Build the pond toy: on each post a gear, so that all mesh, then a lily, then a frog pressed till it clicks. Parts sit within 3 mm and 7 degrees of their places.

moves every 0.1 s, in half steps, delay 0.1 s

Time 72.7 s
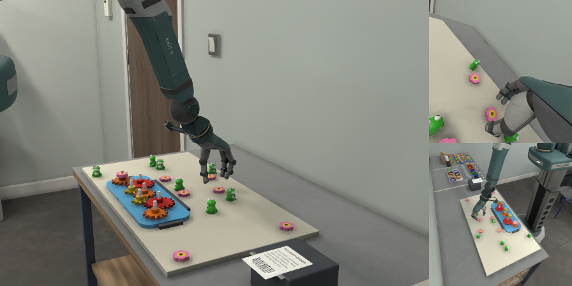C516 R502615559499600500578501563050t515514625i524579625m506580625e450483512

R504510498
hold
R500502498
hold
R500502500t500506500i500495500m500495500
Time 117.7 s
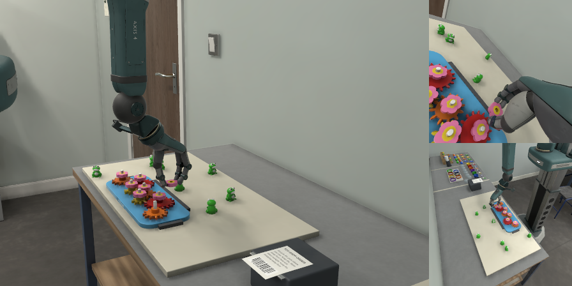C516 R472607530500600500579499561028t515525624i524569626m507568626e448467508

R468502417498514502500
R473504433500512500500
R482502453500508500500
R491502474
R498502490
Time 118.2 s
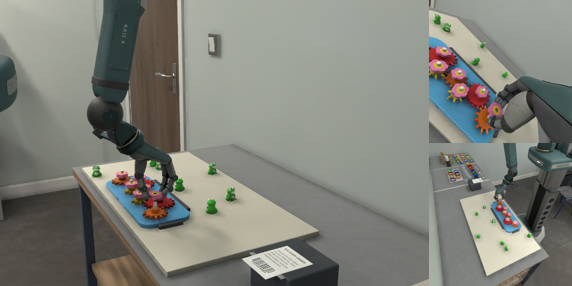C516 R465608513500600500585500552028t515525624i524569626m507568626e453468501

hold
hold
R500500498500500500500
hold
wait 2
R502504500
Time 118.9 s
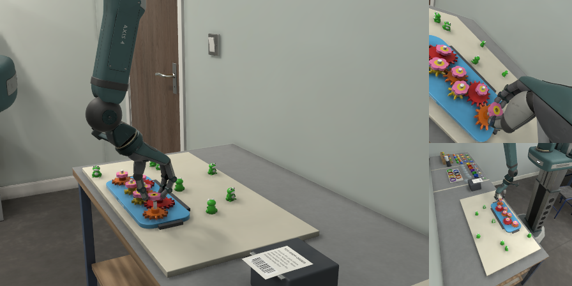C516 R465608512500600500585500552028t515525624i524569626m507568626e453468500

R500506500
R500510500
R500512500
R500518500
R500522500
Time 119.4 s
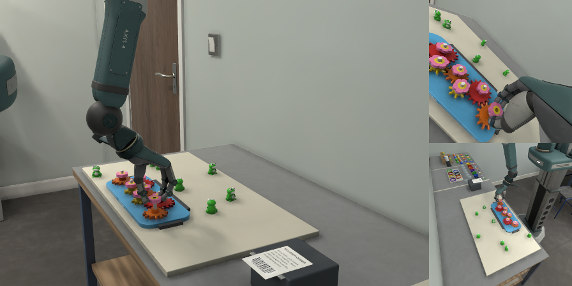C516 R465610512500600500585500552028t515525624i524569626m507568626e454470501

R500520498
R498514498
hold
hold
hold
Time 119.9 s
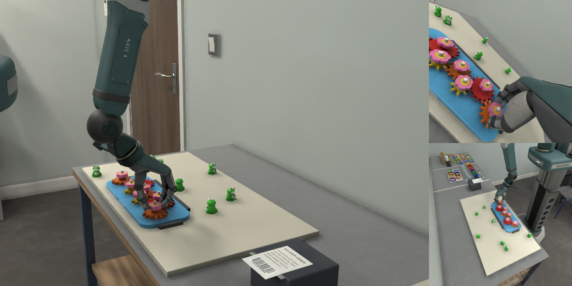C516 R465614512500600500585500552028t516525624i524569626m507568626e455475502

Rt500506499i500497499m500497499
R500498500t500499500i500499500m500499500
R500496500t500498500i500502500m500502500
R500492500t500496500i500504500m500504500
R500482500t500494500i500506500m500507500
R506474502t500496500i500504500m500505499
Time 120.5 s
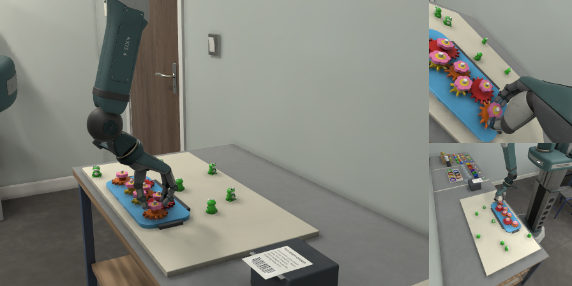C516 R465613512500600500585500552035t515522625i524572626m507571626e455474502

R528476509500502500500m500502499
R553482518500504500500
R575490525500504500500i500499500
R587498528500506500500
R589502528
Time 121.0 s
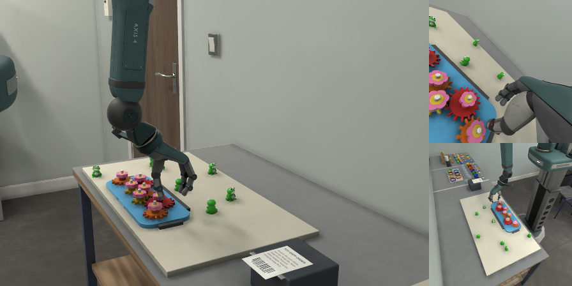C516 R478608517500600500587500550041t515519625i524575626m507575625e454467499

R587506528500504500500
R575510525
R561512519500502500500
R538512510
R516510503
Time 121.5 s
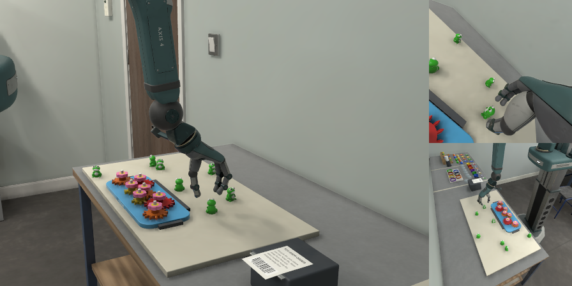C516 R498611523499600499588501547041t515519625i524574626m507575625e457471497

R506506502
hold
hold
R498500498
R498502498t500506500i500494500m500495500
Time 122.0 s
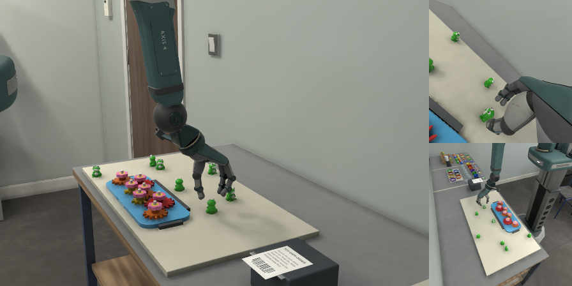C516 R499612524499600500588501547041t515519625i524574626m507575625e457473497

R500514498
R500526498502502498500t500505500i500494500m500495500
R500526500t500505500i500493500m500495500
R500522500500500500500t500505500i500494500m500495500
R500512500t500505500i500493500m500495500
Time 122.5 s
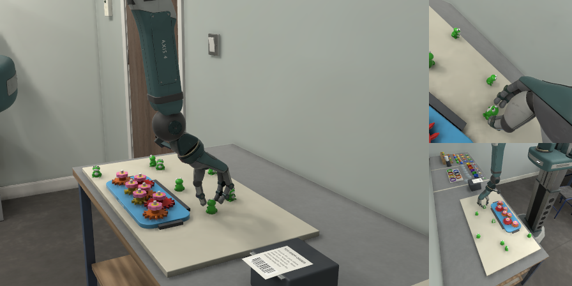C516 R499617524500600500589500547025t515526625i524565626m507567625e459478498

R500506500t500505500i500493500m500495500
Rt499500500i500497500m500495500
Ri499499499m500495500
Rm500495500
Rt500505499i499496499m500500499
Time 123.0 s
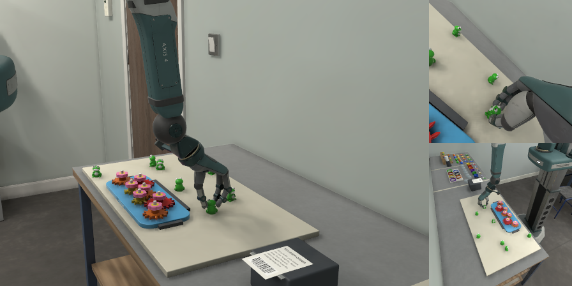C516 R499618524500600500588500547017t515528625i524560626m507560626e459479498

Rt501511498i500494499m499499499
Rt501513497i499493499m499498499
Rt501509498i499495499m500497499
Ri499494498
hold
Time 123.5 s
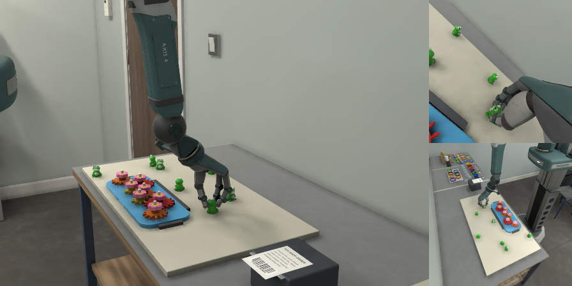C516 R499618524500600500588500547014t515531625i524559626m506561625e459479498

hold
R498482498
R492462496
R472446491500498500500
R449440484
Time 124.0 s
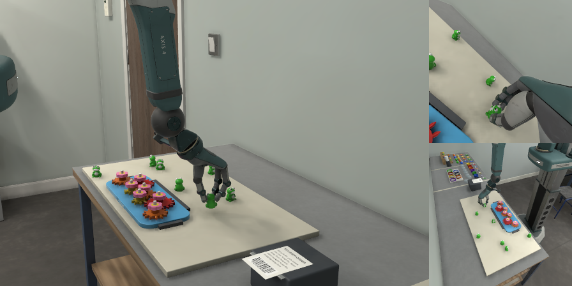C516 R497613523500600500588500547014t515530625i524558626m507561625e458475497

R427452477500496500500
R413470474500496500500t502509497i498494498m499496498
R407486472500496500500t502510497i498493498
R409496472500494502500t503511497
R423502477t502511497
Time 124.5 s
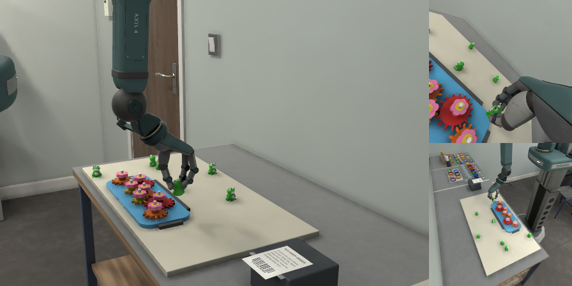C516 R476603516501600501587499550014t515531624i524558626m506560625e452463497

R439502483500496500500
R464504490500496500500t502509498m500497499
R482504495t501507498m500498499
hold
hold
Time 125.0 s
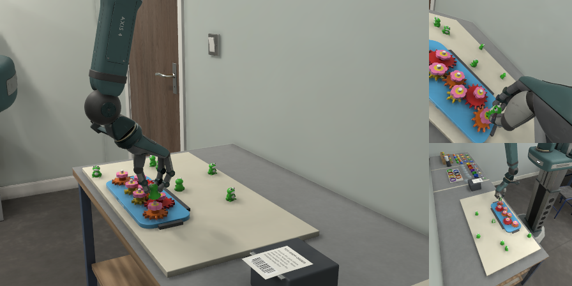C516 R464604512500600500585499553014t515530624i524558626m506560625e452464500

Ri499494498
hold
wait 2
R500502502
R500506502
R500512502m501499500
